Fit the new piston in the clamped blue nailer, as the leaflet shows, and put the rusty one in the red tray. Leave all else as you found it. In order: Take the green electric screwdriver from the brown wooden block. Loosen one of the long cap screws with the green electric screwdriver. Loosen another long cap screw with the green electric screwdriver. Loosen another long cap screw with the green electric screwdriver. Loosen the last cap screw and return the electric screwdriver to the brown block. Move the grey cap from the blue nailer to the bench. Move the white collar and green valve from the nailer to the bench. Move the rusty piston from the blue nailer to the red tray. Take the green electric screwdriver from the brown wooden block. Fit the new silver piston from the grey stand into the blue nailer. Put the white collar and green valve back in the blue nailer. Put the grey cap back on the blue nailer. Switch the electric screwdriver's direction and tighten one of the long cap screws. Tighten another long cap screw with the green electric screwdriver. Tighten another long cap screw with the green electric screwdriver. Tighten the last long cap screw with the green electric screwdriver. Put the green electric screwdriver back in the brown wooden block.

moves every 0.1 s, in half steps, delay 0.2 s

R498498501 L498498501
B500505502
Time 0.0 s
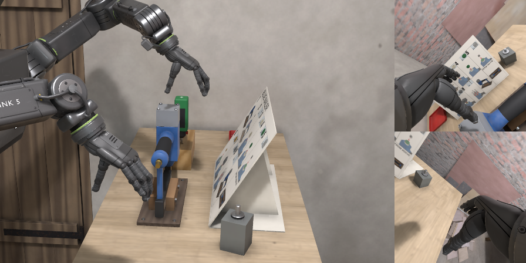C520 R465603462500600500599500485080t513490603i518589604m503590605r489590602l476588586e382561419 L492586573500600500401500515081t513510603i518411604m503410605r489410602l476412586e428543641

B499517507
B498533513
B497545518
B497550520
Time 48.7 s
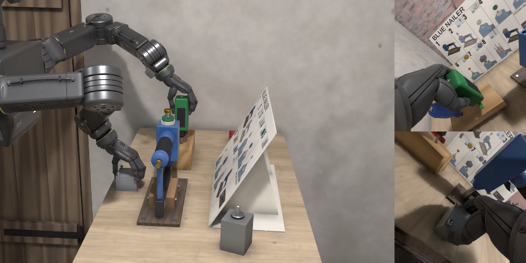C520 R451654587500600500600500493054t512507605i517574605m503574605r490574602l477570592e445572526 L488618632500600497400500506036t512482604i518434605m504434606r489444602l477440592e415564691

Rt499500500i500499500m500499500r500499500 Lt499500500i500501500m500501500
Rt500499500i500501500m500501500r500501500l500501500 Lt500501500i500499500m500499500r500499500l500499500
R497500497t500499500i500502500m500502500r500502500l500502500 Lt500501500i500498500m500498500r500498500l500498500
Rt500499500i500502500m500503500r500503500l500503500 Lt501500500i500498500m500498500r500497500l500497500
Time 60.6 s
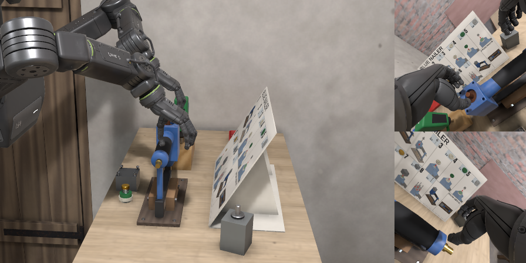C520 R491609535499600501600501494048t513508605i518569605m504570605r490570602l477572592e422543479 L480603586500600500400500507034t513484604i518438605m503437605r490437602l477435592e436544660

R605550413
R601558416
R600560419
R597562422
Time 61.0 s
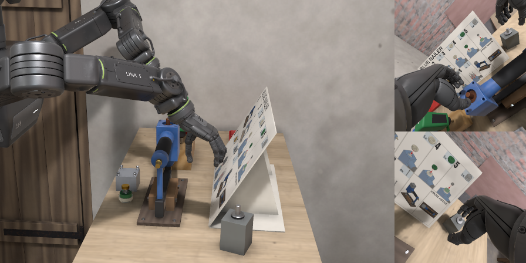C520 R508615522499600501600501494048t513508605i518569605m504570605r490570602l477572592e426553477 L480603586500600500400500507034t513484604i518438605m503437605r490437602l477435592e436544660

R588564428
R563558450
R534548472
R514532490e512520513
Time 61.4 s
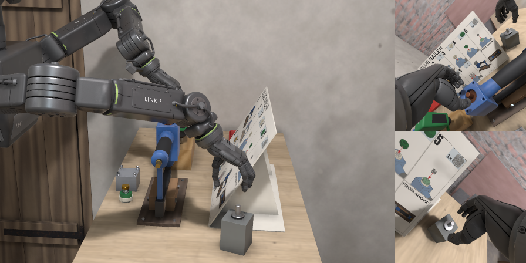C520 R523625510499600501600501494048t513508605i518569605m504570605r490570602l477572592e432563480 L480603586500600500400500507034t513484604i518438605m503437605r490437602l477435592e436544660

hold
hold
hold
hold
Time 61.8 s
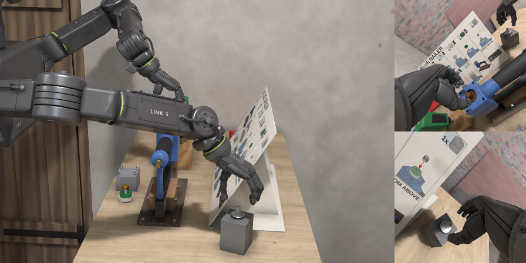C520 R525629509500600501600500494048t513508605i518569605m504570605r490570602l477572592e433565482 L480603586500600500400500507034t513484604i518438605m503437605r490437602l477435592e436544660

R496500501
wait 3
L499500502
hold
hold
L497508503t500495500i500504500m500505500r500506500l500505500
L495516504
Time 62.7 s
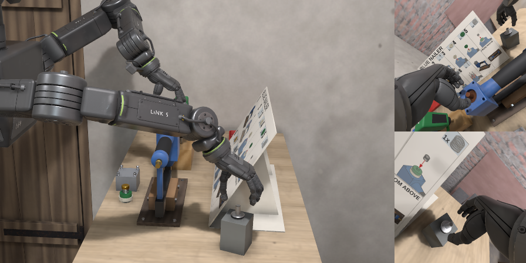C520 R525629509500600501600500493048t513508605i518569605m504570605r490570602l477572592e433565482 L480603587500600500400500507034t513484604i518438605m503437605r490437602l477435592e436544661

L494524502t500495500i500505500m500505500r500506500l500505500
L494528502t500496500i500504500m500505500r500506500l500505500
L496526501t500496500i500504500m500505500r500506500l500505500
L498520501501498502500t500496500i500504500m500505500r500506500l500505500
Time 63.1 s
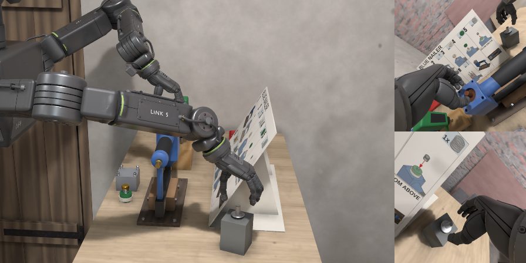C520 R525629509500600501600500493048t513508605i518569605m504570605r490570602l477572592e433565482 L480606587500600500400500507024t513479604i518442605m503442605r490443602l477441592e436545661

Lt500496500i500504500m500505500r500506500l500505500
L498504501t500496500i500505500m500505500r500506500l500505500
Lt500496500i500505500m500505500r500506500l500505500
Lt500495500i500505500m500505500r500506499l500505500
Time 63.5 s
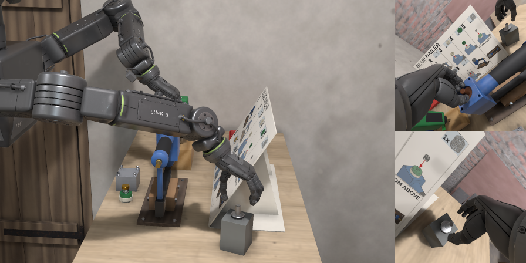C520 R525629509500600501600500493048t513508605i518569605m504570605r490570602l477572592e433565482 L480609587500600500400500506014t513475605i518447605m503449605r490450603l476447592e437547660

Lt500495500i500505500m500505500r500505499l500505500
Lt500495500i500501500m500501500l501505500
Lt500496499i500502499m500501499r500501500
Lt500493497i499504498m500502498
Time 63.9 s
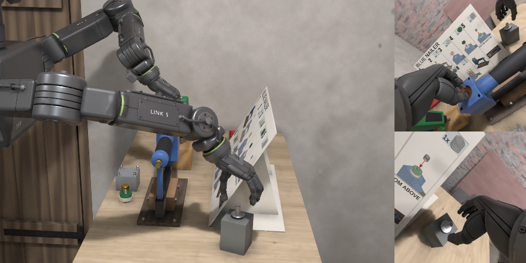C520 R525629509500600501600500493048t513508605i518569605m504570605r490570602l477572592e433565482 L480609587499600500400499506006t513471605i518451606m503453606r490457602l476453592e437547660

Li499505498l500501500
R498498501 Lt500492497i499507498m501505498r500502500l500502500
Lm501504499
Lt500495499i500505499
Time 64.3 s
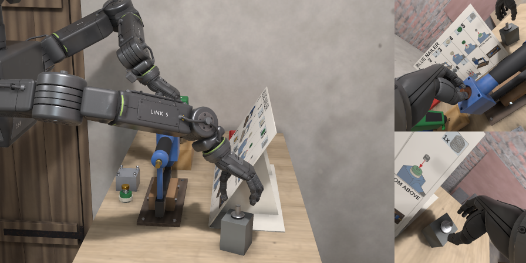C520 R525629509500600501600500493048t513508605i518569605m504570605r490570602l477572592e433565482 L479609587499600500400499506005t513470604i517451605m503453605r490458602l477456592e437547660

Lt500494499m500503499
L496492501
L496482501e493488498
L498466501t501493498
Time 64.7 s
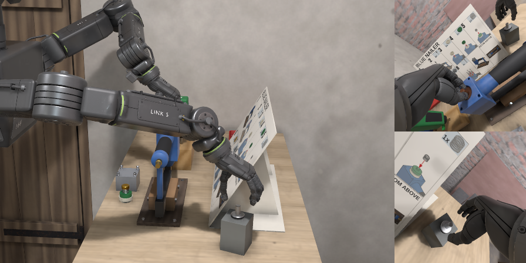C520 R525629509500600501600500493048t513508605i518569605m504570605r490570602l477572592e433565482 L480609587499600500400499506005t513470605i518452606m503453606r490460602l477457592e437546660

L498448501
L498430501e474456497
L498412501e467446494
L499392504e457432493
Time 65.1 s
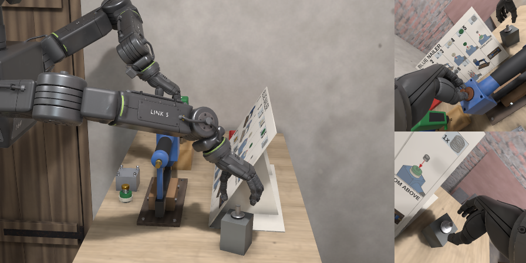C520 R525629509500600501600500493048t513508605i518569605m504570605r490570602l477572592e433565482 L480604587499600500400499506005t513470605i518452606m503453606r490460602l477458592e435543660

L505380511501502498500e451436497
L524400541507510496500e459462517
L547436572512518492500e469496538
L565484600518524491500e482526555
